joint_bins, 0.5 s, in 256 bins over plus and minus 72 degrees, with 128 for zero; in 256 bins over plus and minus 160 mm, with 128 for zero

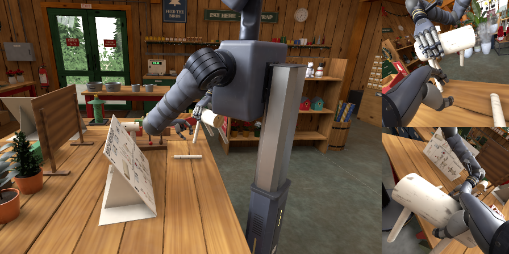R joints 21 53 -27 114 87 -80 -40, 391 -213 174, -16 0 -99, 19 98 -3, 68, tips 21 6 125, 20 95 126, 3 82 126, -13 83 122, -28 105 102. L joints 43 7 -59 58 104 -74 -65, 428 -96 91, -45 -29 -84, 9 92 -37, 37, tips 15 -21 124, 24 -73 125, 6 -73 125, -10 -40 66, -21 -39 59. Torso joints 862. Base. Camera -374 806 562, 62 -72 -33, -75 -66 2

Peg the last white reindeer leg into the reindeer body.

128 128 128 128 128 128 128 140 128 128 128 128 128 128 128 128 128 128 128 128 129 128 128 135 130 116 144 114 111 92 99 128 128 128 128 128 128 128 128 128 128 128 128 128 128 128 128 128 128 128
